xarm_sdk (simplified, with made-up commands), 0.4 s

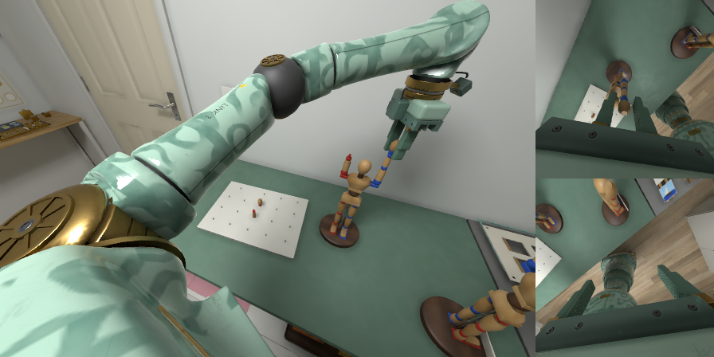R 379 -162 403, 0 0 -100, 0 -100 0, 110. L 604 149 353, -1 0 -100, -70 -72 1, 30. Base. Head 48 40. Camera 130 63 586, 51 57 -64, 74 -67 0
right.set_servo_cartesian([379.1, -161.6, 402.5, -179.7, 0.2, 0.0])
right.set_gripper_position(850)
left.set_servo_cartesian([603.5, 149.0, 352.5, 179.7, 0.1, -44.3])
left.set_gripper_position(235)
base.move(0.0, 0.0, 0.0)
head.move(48.0, 40.1)

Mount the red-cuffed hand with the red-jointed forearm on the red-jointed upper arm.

right.set_servo_cartesian([378.7, -161.5, 402.6, -179.7, 0.1, 0.0])
left.set_servo_cartesian([603.2, 149.3, 392.0, 179.7, 0.1, -44.3])
base.move(0.1, 0.1, 0.0)
